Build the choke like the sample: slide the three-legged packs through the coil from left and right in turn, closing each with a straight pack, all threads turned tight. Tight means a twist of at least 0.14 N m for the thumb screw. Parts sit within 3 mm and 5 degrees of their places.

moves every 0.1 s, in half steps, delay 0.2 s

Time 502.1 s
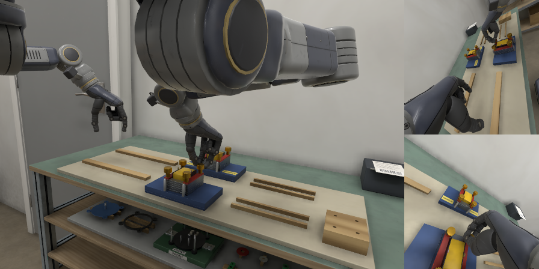C513 R500559417500600500566500575000t529550617i524556624m504559624r490543556l478542551e553491369 L427546455500600500402500479046t515495625i515412626m507457574r490460566l478461560e341499404

Rt491514493i498485494m501487493
Rt492515493i498484494
Rt494513492m499486493
R495500491t493507496i497489496m498490495r500499501l501499501
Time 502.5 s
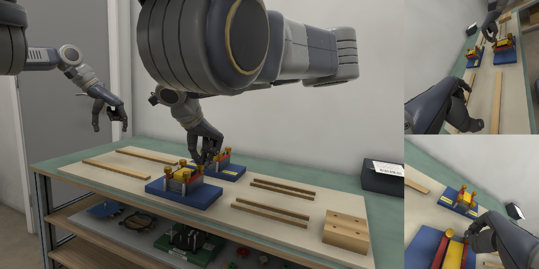C513 R500559417500600500567500574000t528551618i523557625m506557624r490543556l478542551e553491369 L427546455500600500402500479046t515495625i515412626m507457574r490460566l478461560e341499404

R497498490t493490502i499501499m498500498r500498504l501498505
R497498490498500501500t491476505i501511501m500509500r500499506
Rt490472506i501512502m500511501r500498508l501498506
R501500488t488470507m500510502l500499504
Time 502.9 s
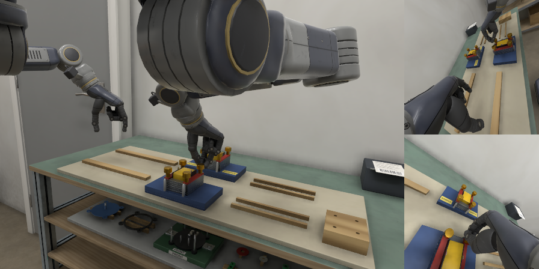C513 R500559417500600500567500574000t528551618i522557625m506557624r490542557l478541552e553491369 L427546455500600500402500479046t515495625i515412626m507457574r490460566l478461560e341499404

R503498492t487480503i500503500m500504501l500499503
R503490496500500500500t495497500r500500502
R502482499t499504500m500499500
R499478498t502506500
